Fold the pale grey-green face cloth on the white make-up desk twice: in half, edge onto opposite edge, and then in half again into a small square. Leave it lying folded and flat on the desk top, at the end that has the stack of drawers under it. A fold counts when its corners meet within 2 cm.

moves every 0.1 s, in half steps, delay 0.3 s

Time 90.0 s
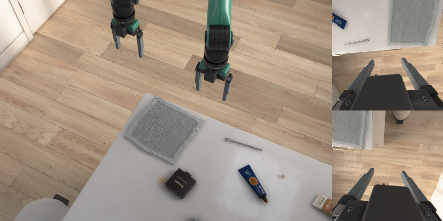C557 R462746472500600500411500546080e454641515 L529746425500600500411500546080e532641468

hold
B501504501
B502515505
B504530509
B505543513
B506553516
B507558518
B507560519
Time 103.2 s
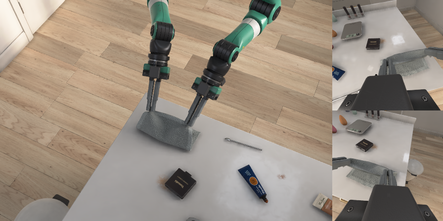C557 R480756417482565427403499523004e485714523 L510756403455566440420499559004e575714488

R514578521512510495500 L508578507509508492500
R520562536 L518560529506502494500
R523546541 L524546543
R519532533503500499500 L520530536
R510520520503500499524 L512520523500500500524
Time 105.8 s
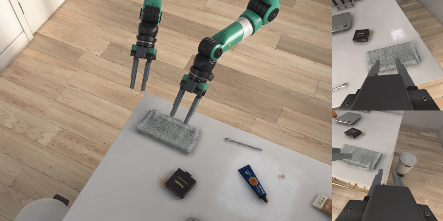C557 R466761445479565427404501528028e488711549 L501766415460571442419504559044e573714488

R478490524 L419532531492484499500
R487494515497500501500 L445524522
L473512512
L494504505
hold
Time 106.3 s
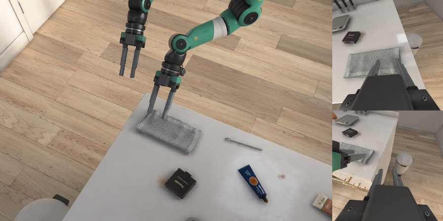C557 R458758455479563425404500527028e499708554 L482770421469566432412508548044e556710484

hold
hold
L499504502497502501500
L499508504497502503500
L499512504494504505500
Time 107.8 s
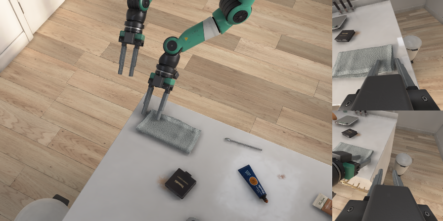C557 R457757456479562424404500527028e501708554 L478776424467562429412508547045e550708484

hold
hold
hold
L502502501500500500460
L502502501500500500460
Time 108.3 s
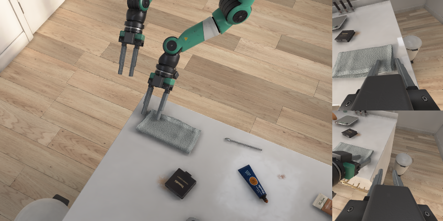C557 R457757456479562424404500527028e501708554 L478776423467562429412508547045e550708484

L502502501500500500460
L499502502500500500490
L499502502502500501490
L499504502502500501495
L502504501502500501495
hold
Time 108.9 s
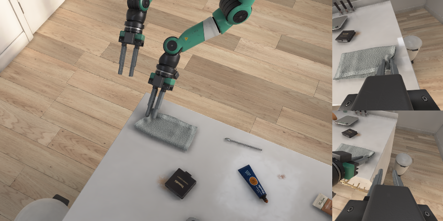C557 R457757456479562424404500527028e501708554 L479775423467561428412508547008e550708484

hold
hold
L502504501501500498500
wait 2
R509502492500500500472 L504476495508494513500
R517502485502498501500 L509448492515490526500
R527504473 L515432486520490536500
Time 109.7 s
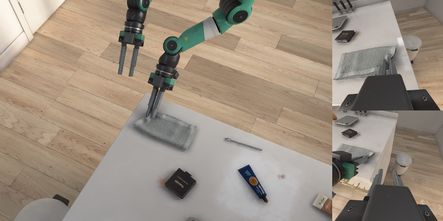C557 R457757456479562424404500527028e501708554 L478775423467562429412508547007e550708484

R534504467503496499500 L521436486521494540500
R540506460503496499500 L531446483520496542500
R546506456503496499500 L538456481520498544500
R549508451503496499500 L543464478520500544500
R552508447504494499500 L547472477520500544500
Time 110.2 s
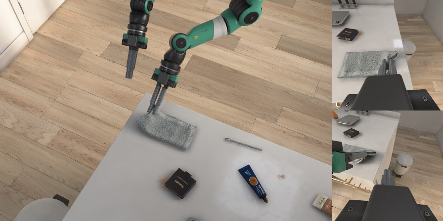C557 R461758452480563425403500526000e495709554 L481766422460562433410488543007e560712485

R558508443504494499500 L550478476520500544500
R563510440504494499500 L552486475520500544500
R566510437505494497500 L552496475518498541500
R567510435505492497500 L552506475518498541500
R567510435505492497500 L550520476517498539500
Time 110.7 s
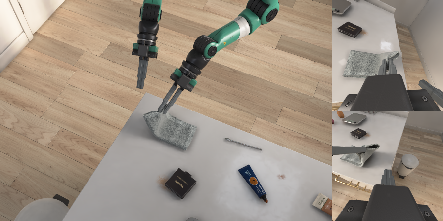C557 R472760441483565426403500522000e486712548 L490759418441556442420454538007e575714489

R564510437504492499500 L548528475518500537500
R564510438504494499500 L545538477514500534500
R561508440504494499500 L545552477510500526500
R554508450504494499500 L541552477507498519500
R533504469 L528536486
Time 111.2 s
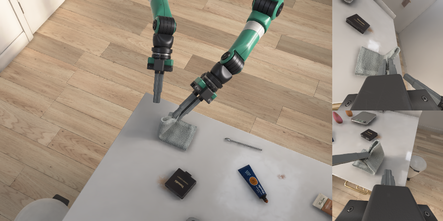C557 R486762428487568427402500517000e484714532 L501762412426544449437428529006e578714492

L513516494
R503502499 L503506499499500502500
hold
L500500500
hold
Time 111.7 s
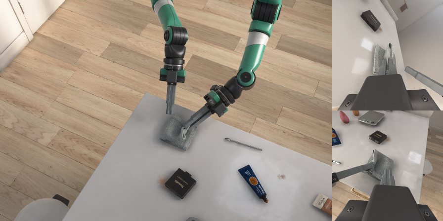C557 R495763418489569429401500514000e487714521 L509770409421537451447419524006e576714486

hold
R516524484501500498500 L503500499
R529546469 L505500497
R531556468 L506500495
R521548479502498501500 L503498497500500500512
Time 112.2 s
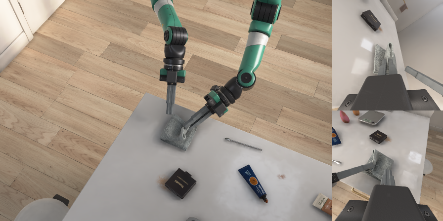C557 R495764419490569429401500514000e487714521 L509771409421536451447419525006e576714486

R511530493 L500500500
hold
R503504499
L504500499
L528496496499500497500
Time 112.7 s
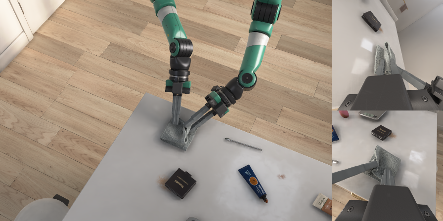C557 R500773414490570429401500514000e489713514 L509770408421536450447419525018e576714486

L556492490497500495500
L579484489493500489500
R500498500 L592476489491498482526
R497478497500496500500 L600464490483494476500
R495458488500490500500 L604452489476490469500
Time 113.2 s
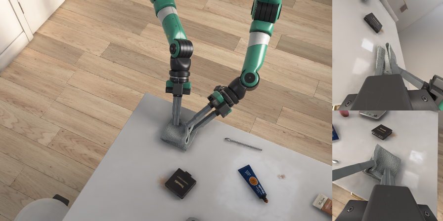C557 R500773414491570429401500513000e489713513 L513770408421537450446419525018e577714487

R506450454500482500500 L596442489472488468500
R522458417500480500500 L579440489472488470500
R535486398498482499500 L551456491479492479500
R540514406498486499500 L525476493
R530538440500492500500
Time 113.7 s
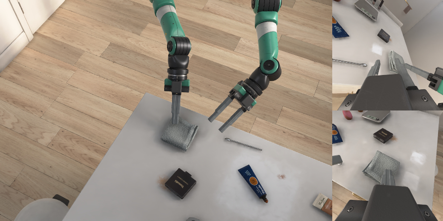C557 R500768411494570429400500508000e489713513 L534762406431543442432434532044e578714498

R518546470
R509538492
hold
R503488503500502500500
R505460512500506500500
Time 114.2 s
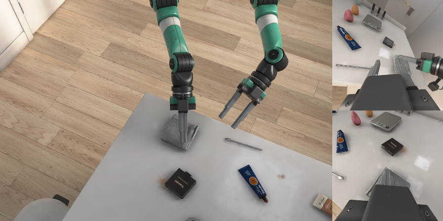C557 R507770394501570428400500499000e493706495 L541756404437544436425444535044e577713503

R519454540500510500500
R535466568500512500500
R543496583500512500500
R540520580500512500500
R527536555
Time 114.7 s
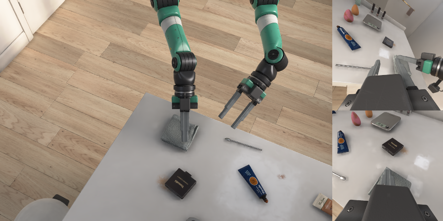C557 R508768397499570429400500502000e493707497 L540756404437544436425444535044e577713503

R514542528
R505534510
hold
R501484504
R496452511498500499540
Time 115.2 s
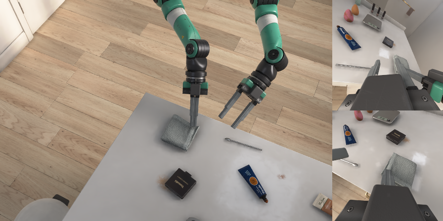C557 R515771411494570429400500509000e494711508 L541756405437544436425444535044e577713503

R484430537489506501540
R469424566476510503540
R456430587470510503534
R455440589469506505500
R468460561478502503500
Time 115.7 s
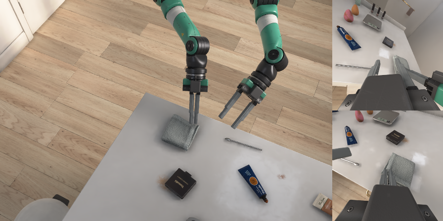C557 R515767413493569428400500509010e493712511 L541756404437544436425444535044e577713503

hold
hold
R498498499
hold
hold
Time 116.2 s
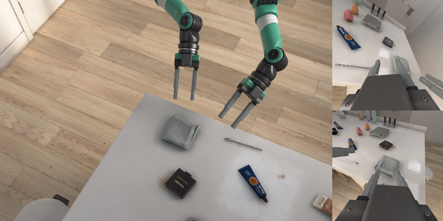C557 R507756428489555417401500513044e483714530 L540756405437544436425443535044e577713503

R500500500
hold
hold
hold
hold
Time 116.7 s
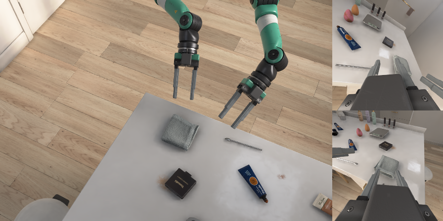C557 R507756428489554417401500514044e483714531 L540756404437544436425444535044e577713503

hold
hold
hold
hold
hold
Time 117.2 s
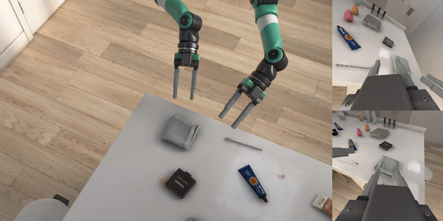C557 R507756428489554417401500514044e483714531 L540756404437544436425444535044e577713503

done
